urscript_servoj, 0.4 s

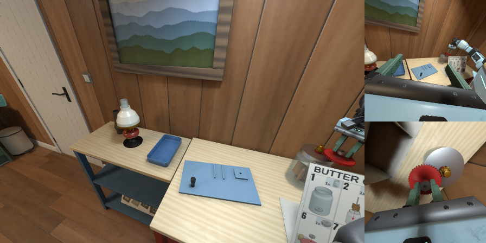R joints 106 85 -85 60 -94 97 -125, 340 -737 1081, 1 0 -100, 98 17 1, 26. L joints 59 58 0 130 -72 60 2, 367 202 1364, 45 -88 -14, -89 -46 2, 110. Torso joints 501. Base. Camera 122 -24 1450, 83 -23 -51, -27 -96 0
servoj([1.8456, 1.4864, -1.4913, 1.0508, -1.6346, 1.7011, -2.1854]) # right
rq_move(194) # right
servoj([1.0229, 1.0209, -0.0060, 2.2768, -1.2617, 1.0474, 0.0349]) # left
rq_move(0) # left
set_torso([0.501])
set_base([0.000, 0.000, 0.0000])

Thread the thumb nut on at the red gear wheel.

servoj([1.8301, 1.4900, -1.4979, 1.0540, -1.6233, 1.6810, -2.1847]) # right
rq_move(255) # right
servoj([1.0241, 1.0206, -0.0072, 2.2764, -1.2623, 1.0474, 0.0351]) # left
